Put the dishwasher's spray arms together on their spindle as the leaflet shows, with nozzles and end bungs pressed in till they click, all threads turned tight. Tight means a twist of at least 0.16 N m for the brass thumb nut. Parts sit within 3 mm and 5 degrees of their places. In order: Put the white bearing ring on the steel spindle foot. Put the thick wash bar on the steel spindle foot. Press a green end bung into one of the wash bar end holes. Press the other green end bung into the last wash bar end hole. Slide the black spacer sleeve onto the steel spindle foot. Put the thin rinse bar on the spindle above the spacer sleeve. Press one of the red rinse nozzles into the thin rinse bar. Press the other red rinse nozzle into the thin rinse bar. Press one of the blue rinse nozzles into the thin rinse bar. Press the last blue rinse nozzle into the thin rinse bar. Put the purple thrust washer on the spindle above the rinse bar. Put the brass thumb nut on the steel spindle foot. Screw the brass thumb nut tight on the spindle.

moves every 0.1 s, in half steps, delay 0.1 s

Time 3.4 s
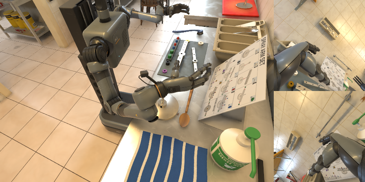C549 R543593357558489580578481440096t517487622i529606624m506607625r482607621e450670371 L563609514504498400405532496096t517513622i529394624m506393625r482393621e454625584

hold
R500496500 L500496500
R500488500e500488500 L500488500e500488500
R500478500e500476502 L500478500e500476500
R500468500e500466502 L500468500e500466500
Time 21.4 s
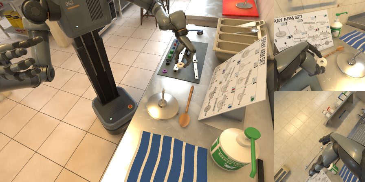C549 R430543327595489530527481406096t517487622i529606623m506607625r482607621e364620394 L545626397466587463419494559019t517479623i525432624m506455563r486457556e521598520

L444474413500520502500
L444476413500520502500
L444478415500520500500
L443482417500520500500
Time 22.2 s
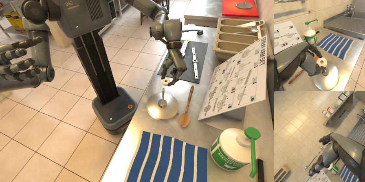C549 R430543327595488530527481406096t517487622i529606623m506607625r482607621e364620394 L521619363456587476440493580019t517479623i525432624m506455563r486457556e526598485

L495524493498504500500
L500516500t504485497i499515496
Lt503491499i499509498
Lt503493499i499507498
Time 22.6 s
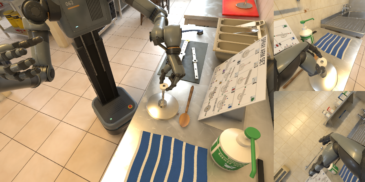C549 R430543327595489530527481406096t517487622i529606623m506607625r482607621e364620394 L520623360456586476443493582019t517479623i525432625m506455563r486457556e524599482

hold
hold
hold
hold
hold
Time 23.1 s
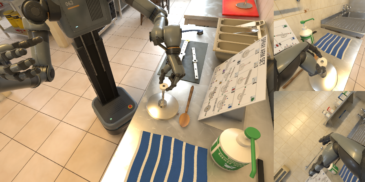C549 R430543327595489530528481406096t517487622i529606623m506607625r482607621e364620394 L520623360456586476443493582020t518480624i526431624m506455563r486457556e524599482

L500510502
L500520500
L500526500
L500526500
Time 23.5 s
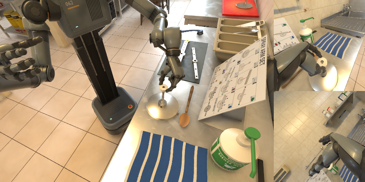C549 R430543327595488530528481406096t517487622i529606623m506607625r482607621e364620394 L520625360456586476443493582020t518480624i526431624m506455563r486457556e524600482

L500532500
L500538502
L500550502t499490498i499508498
L502554500t499492499i499507499
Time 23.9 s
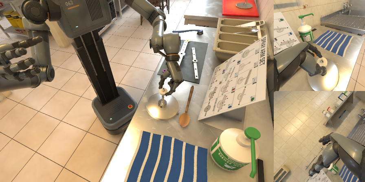C549 R430543327595488530527481406096t517487622i529606623m506607625r482607621e364620394 L520633361455586476443493582020t519480624i525431624m506455563r486457556e522602483

L500558500
L500558502t501492499
L500552500
L500544500
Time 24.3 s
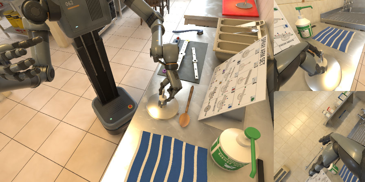C549 R430543327595489530527481406096t517487622i529606623m506607625r482607621e364620394 L520646360455586476443493582020t517479624i526431625m506455563r486457556e519606483

L500534502
L500522502
L500510500
hold
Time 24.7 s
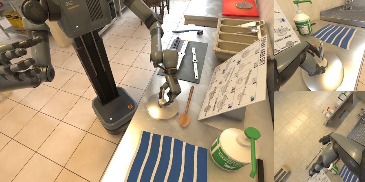C549 R430543327595489530527481406096t517487622i529606623m506607625r482607621e364620394 L520652360455586476443493582020t517479624i525431625m506455563r486457556e517608483

Lt502491498i499509498
Lt502492499i499508498
Lt501494499i499506499
Lt500498500i500502500
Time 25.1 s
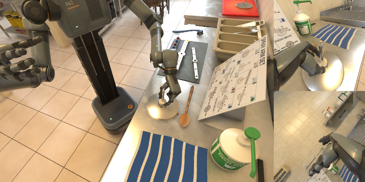C549 R430543327595488530527481406096t517487622i529606623m506607625r482607621e364620394 L520652360455586476443493582020t517479623i525431625m506455563r486457556e517608483

Lt499500500i500499500
Lt500501500i500499500
Lt500502500i500498500
Lt500503500i500498500
L500500500t500505500i501493500m500501502r500501502
Lt500506500i501491500m500501506r500501505
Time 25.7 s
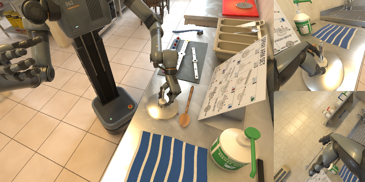C549 R430543327595488530528481406096t517487622i529606623m506607625r482607621e364620394 L520652360455586476443493582025t517483624i526428625m506455563r486457556e517608483

Lt500504500r500502506
Lm500500506r500502506
Lm500500506r500501505
Lm500500505r500500504
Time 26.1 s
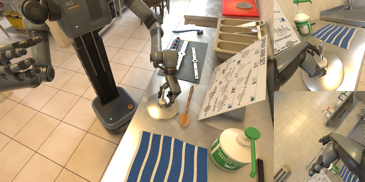C549 R430543327595488530528481406096t517487622i529606623m506607625r482607621e364620394 L520652360456586476443493582033t517487624i527420625m506456570r487460564e517608483

L500498500
L502490500
L504482503m500500501
L502482502
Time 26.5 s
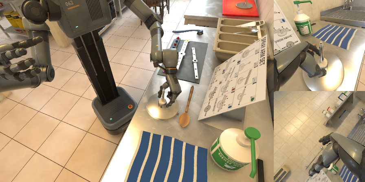C549 R430543327595488530528481406096t517487622i529606623m506607625r482607621e364620394 L520651361456586476443493582033t517488624i527420625m506456574r487460567e517608483

L500488500
L502494500
hold
hold
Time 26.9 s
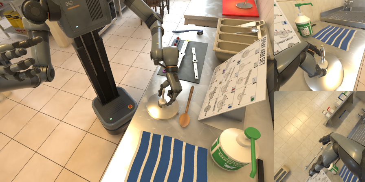C549 R430543327595488530527481406096t517487622i529606623m506607625r482607621e364620394 L521649361456586476443493582033t517488624i527420625m506456575r487460567e518607483

hold
Lt500501500i500499500m500500501
Lt500506500i501492501m500499511
Lt500515500i501486501m500485534
Lt500521499i502479499m500463545
Lt500519498i502482497m500443535
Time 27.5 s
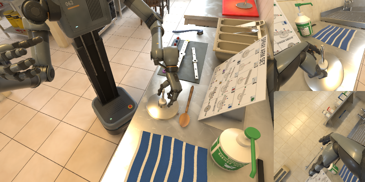C549 R430543327595488530528481406096t517487622i529606623m506607625r482607621e364620394 L521649361456586476443493582052t517498624i528408626m506450601r487460567e518607483

Lm500453514
Lm500473501
Lm500490499
hold
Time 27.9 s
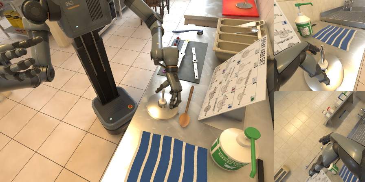C549 R430543327595488530528481406096t517487622i529606623m506607625r482607621e364620394 L521649361456586476443493582096t517513622i529396624m506395625r487460567e518607483

L504498511500500498500t500495501i500504500m500507500
L513496532500498498500t500490502i499510501m500512500
L524494556500496498500t500488501i499510500m500512500e514492557
L535494580500494498500t500487501i499507499m500512500e517488577
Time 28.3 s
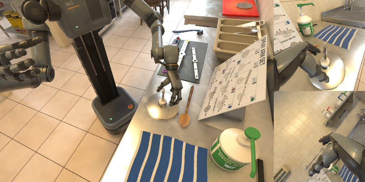C549 R430543327595488530527481406096t517487622i529606623m506607625r482607621e364620394 L523648365457587476442494581085t517505623i528405626m506403625r487460567e519607486

L543492593501494496500t500489500i499507499m500505500e515484591
L544492599500496498500t500495500i500502500m500505500
L544490599500496498500t500497500i500503500m500503500
L544492597500496498500t500498500i500500499m500502500
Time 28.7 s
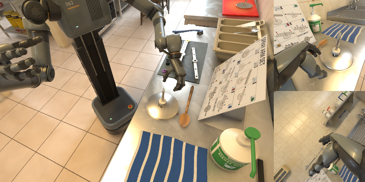C549 R430543327595489530528481406096t517487622i529606623m506607625r482607621e364620394 L532647386460588474438495579066t517494624i527412625m506412625r487460567e522603505

L546492598502496498500t500491500i500504500m500504500r500500498
L546492600502496498500t500499500i500501500m500501500r500500501
L544492599500498498500i500501500r500500501
L542492599500498498500r500500501
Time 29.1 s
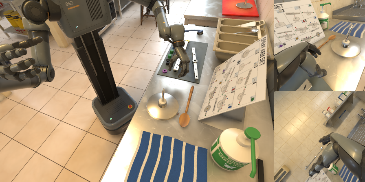C549 R430543327595488530528481406096t517487622i529606623m506607625r482607621e364620394 L542645408463589473436496576059t517490624i527414625m506414625r487460566e522594525

L544492599500496498500e492424570
L544494599500496498500
L540496601500496498500
L540496601500496498500
